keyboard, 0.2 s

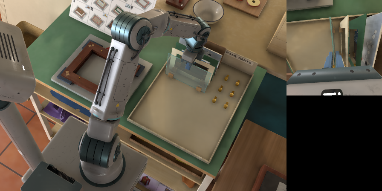R 241 1178 874, 0 100 0, 50 0 86, 9. Base. Camera 1319, 3 85 52, 100 -4 0

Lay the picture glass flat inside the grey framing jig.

> w1 x9
